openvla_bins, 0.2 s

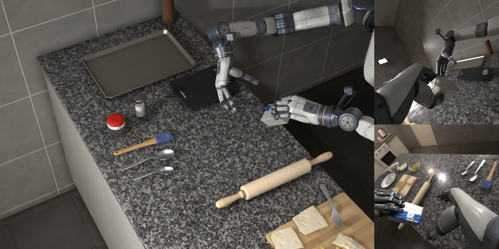R 186 -94 1812, 74 65 18, -62 76 -18, 96, tips 15 -12 123, 21 106 124, 4 106 125, -13 107 122, -28 104 102. L 301 -40 1753, -48 22 85, 79 53 31, 34, tips 15 -22 124, 21 -71 125, 4 -71 125, -13 -71 121, -28 -68 109. Camera 1461, -1 -68 -73

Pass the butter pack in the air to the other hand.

126 126 130 128 128 128 255 128 128 128 128 128 128 128 128 128 128 128 128 128 128 128 128 128 128 128 128 128 51 128 128 128 128 128 128 128 128 128 128 128 128 128 128 128
